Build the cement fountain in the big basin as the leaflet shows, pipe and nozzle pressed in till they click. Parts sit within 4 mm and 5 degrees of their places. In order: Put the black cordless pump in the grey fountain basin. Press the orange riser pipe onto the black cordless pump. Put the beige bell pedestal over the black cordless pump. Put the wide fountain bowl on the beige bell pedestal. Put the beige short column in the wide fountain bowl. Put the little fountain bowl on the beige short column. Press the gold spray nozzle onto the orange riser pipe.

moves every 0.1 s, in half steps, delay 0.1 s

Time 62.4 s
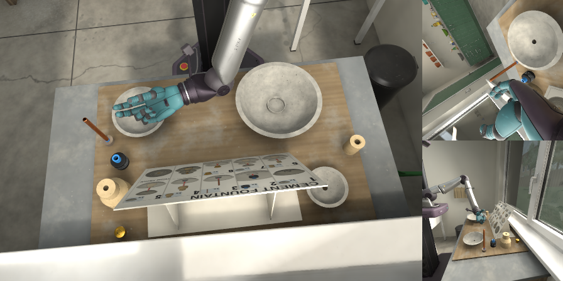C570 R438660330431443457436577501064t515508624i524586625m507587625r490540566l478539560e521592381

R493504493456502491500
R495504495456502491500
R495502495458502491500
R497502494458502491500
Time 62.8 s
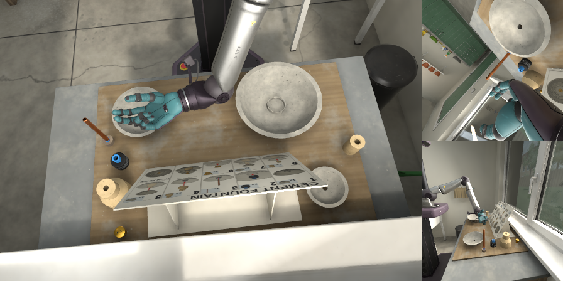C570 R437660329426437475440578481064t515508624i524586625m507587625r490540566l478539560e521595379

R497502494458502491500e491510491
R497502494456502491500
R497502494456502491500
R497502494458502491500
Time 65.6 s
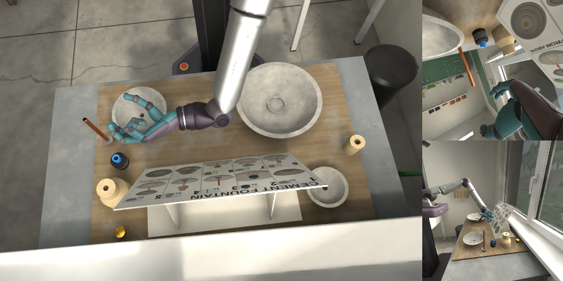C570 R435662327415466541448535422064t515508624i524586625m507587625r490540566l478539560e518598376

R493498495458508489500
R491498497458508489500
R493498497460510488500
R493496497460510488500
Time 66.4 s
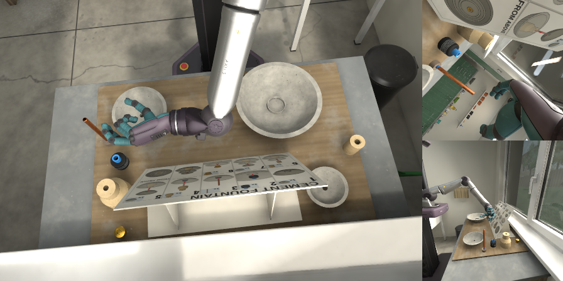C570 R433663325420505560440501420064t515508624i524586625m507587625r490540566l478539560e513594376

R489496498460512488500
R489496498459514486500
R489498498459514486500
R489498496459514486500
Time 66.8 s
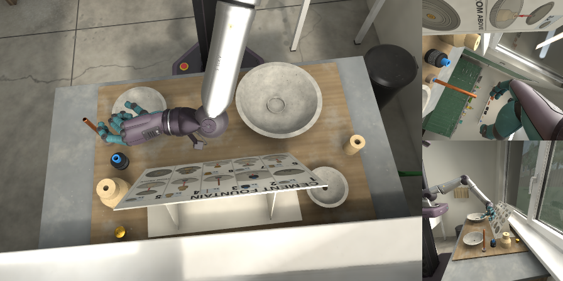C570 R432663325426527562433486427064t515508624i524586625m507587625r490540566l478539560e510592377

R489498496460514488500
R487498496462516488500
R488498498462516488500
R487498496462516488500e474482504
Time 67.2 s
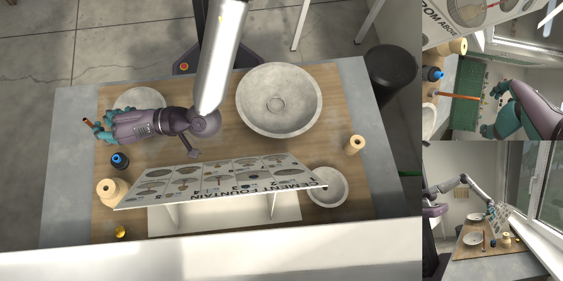C570 R431664323435547559425475438064t515508624i524586625m507587625r490540566l478539560e507589377

R487498496460516488500
R487500496462516488500
R487502496462516488500
R487502496461516486500
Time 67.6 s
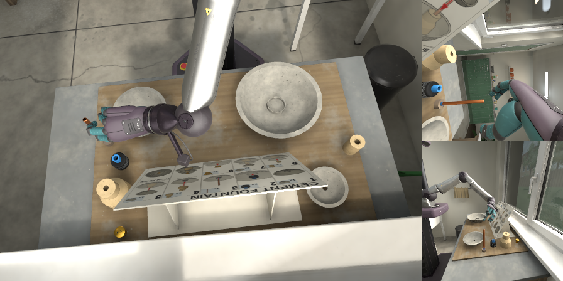C570 R429665322445566551418467454064t515508624i524586625m507587625r490540566l478539560e504586378

R485500496461518486500
R487500494462518488500
R487500494462518488500
R485502494462518488500
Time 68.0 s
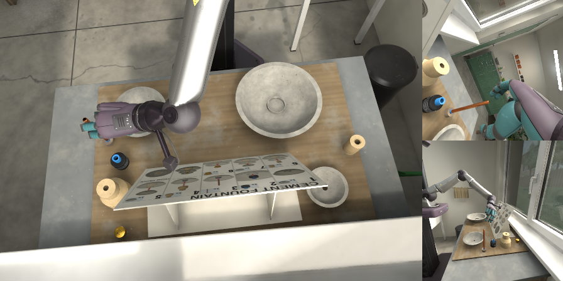C570 R427666320456581539411465472064t515508624i524586625m507587625r490540566l478539560e500583379

R485502496462518488500
R485504494464518488500
R485504494463520486500
R485504494463520486500
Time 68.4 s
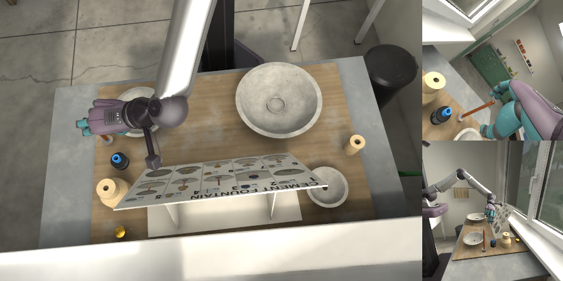C570 R425667318467591523406468491064t515508624i524586625m507587625r490540566l478539560e497580380

R485502494463520486500
R485502494463520486500
R485502492463520486500
R485504492463520486500
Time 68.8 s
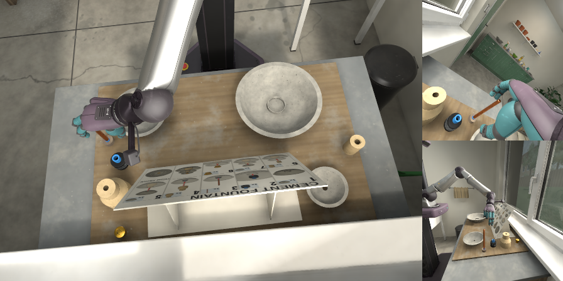C570 R423668316477597505403477509064t515508624i524586625m507587625r490540566l478539560e494578382

R485506494463522486500
R485510494463522486500
R485522494466520487500
R485536494468520487500e479506495
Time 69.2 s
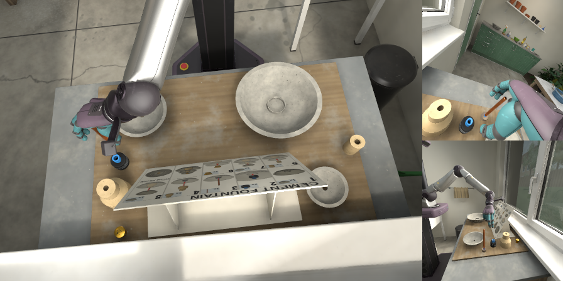C570 R420671313485598485404489526064t515508624i524586625m507587625r490540566l478539560e491576383

R491558495474514490500e481520485
R493576497483510493500
R496588499489506496500
R498588500491504497500
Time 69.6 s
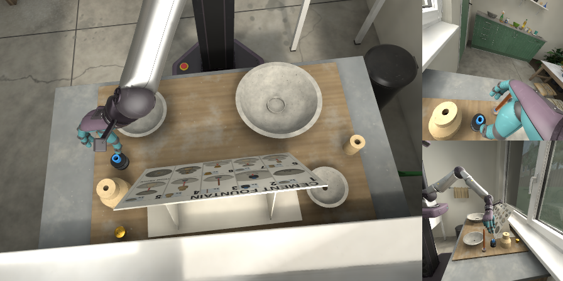C570 R419683312488596474406498535064t515508624i524586625m507587625r490540566l478539560e488581379

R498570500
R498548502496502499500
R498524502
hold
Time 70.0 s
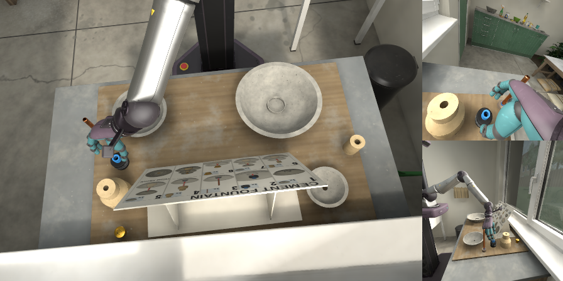C570 R419694312489595471407500536064t515508624i524586625m507587625r490540566l478539560e489588375

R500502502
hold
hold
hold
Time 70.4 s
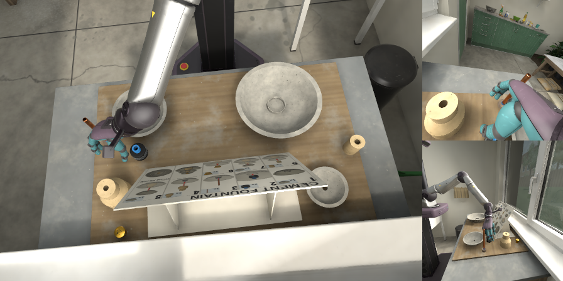C570 R419694312489595471407500536064t515508624i524586625m507587625r490540566l478539560e489588375

hold
R511498508502496500500
R525500516504492499500
R545500527506488497500
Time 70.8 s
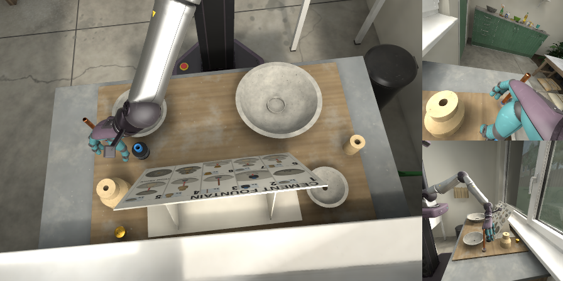C570 R421694313490595472406500534064t515508624i524586625m507587625r490540566l478539560e490587376

R558504535508484497500
R563516537508484497500
R555532530508484499500
R535550515
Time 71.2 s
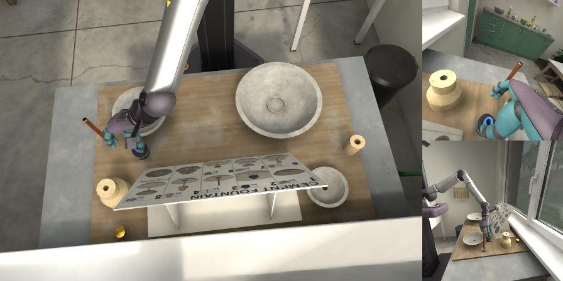C570 R431697318494597476403500525064t515508624i524586625m507587625r490540566l478539560e496584378

R515562504t500505500i500495500m500495500
R502554498e495540479
R498538498t500505500i500495500m500495500e492528485
R498518500t500504500i500495500m500495500e493514493
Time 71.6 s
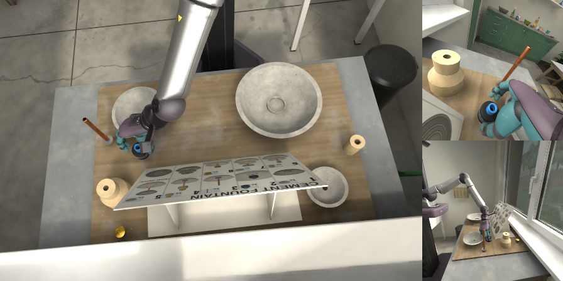C570 R433707318494597477403500523055t515512624i524581625m507582625r490540566l478539560e497590374

R498508502t500504500i500495500m500495500e497508496
Rt500504500i500495500m500495500e498502498
Rt500504500i500495500m500495500
Rt500499500i500495500m500495500
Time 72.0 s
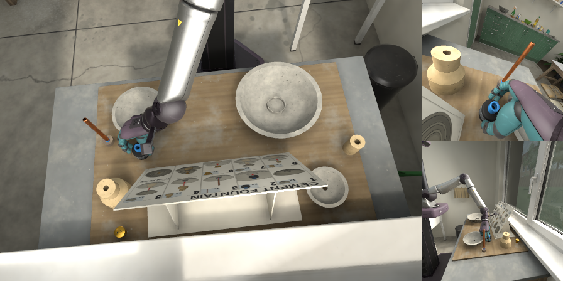C570 R433708319494597477403500523045t515516624i524575625m507576625r490540566l478539560e497591374

Ri500495500m500495500
Ri500495500m499500500
Ri500495500m500501500
Rt500501500i500499500m500499500
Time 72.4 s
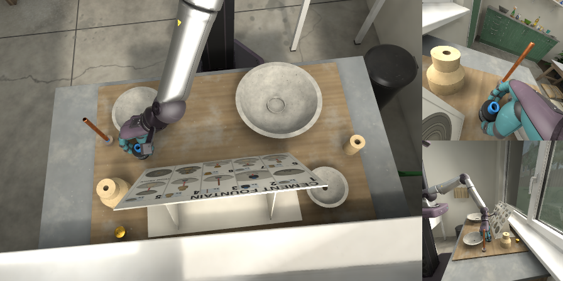C570 R433708319494597477403500523044t515514624i524570626m506574625r490540566l478539560e497591374

Rt500508499i499497499m500495499r500500499l501500499
Rt501515498i499495498m500492498r500500497l501500497
Rt501519497i499492498m500492498
Ri499492498r500500497
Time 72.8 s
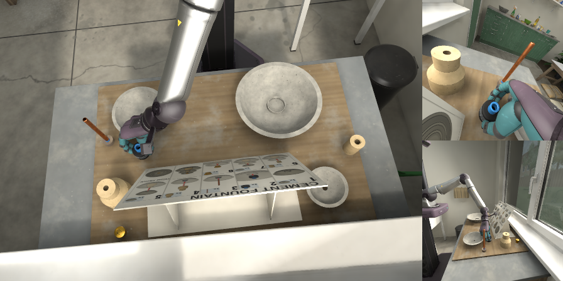C570 R433708318494597477403500523040t515516624i524570625m507572625r490540563l479539557e497591374

R498496502t501518497i499490498m500491498r500500497l501500497
R498484502
R500470502r500500497
R507450503500498498500t502518497i499491498r500500497l500500498
R518434509500496498500
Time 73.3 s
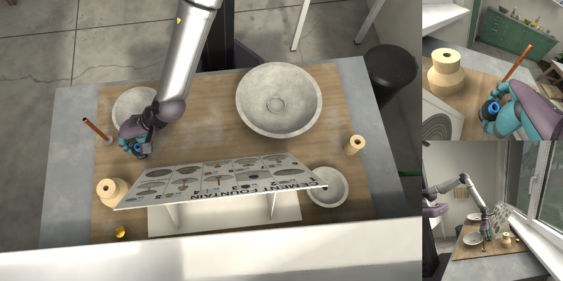C570 R433705318494597477403500523039t515516624i524569625m507571625r490540560l479539555e497588376

R543430517500488500500
R573438527500482500500r500501498l500501498
R599448535500478500500
R610454539498476498500
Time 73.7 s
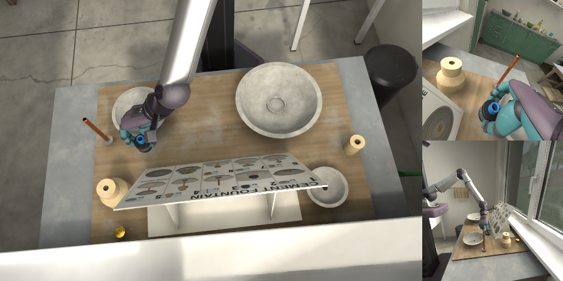C570 R443693322497597476401500515039t515516624i524569625m507571625r490540558l479540552e504576384

R616460540498474498500
R616468542500472500500r499502499l500501499e559454565
R618476542500472500500
R618484542500472500500
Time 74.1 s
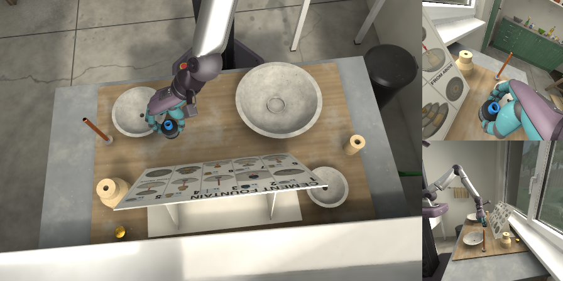C570 R464686329501597475400500498039t515516624i524569625m507571625r490541556l478541551e516567397

R620490542500474498500
R620494542500474498500
R620496543500474498500e546484559
R620498544500472498500e542486558
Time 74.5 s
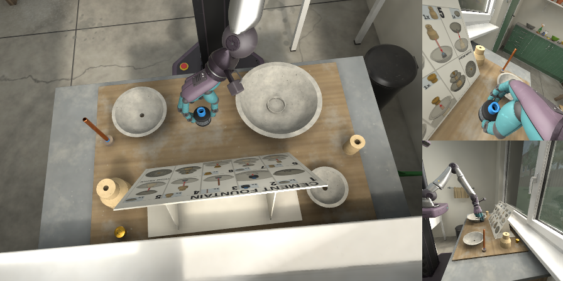C570 R486685336505597475402501482039t515516624i524569625m507571625r490542556l478541551e526564408

R620500544500472498500e537488557
R620500542500472498500e535492555
R620498542500474500500e531494554
R620500542500474500500e530496550
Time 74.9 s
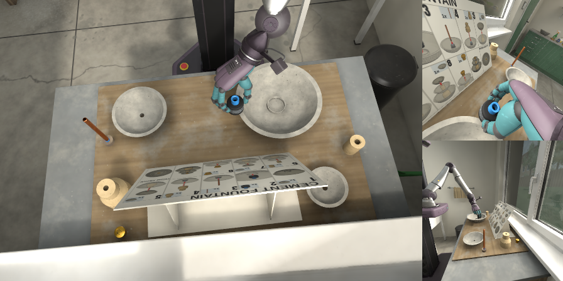C570 R509685344510597476406501465039t515516624i524569625m507571625r490542556l478541551e533562419

R618506542500474498500e532502546
R612516539500474498500e536510537
R582542529500480498500e550532518
R550566520500488500500e561552500
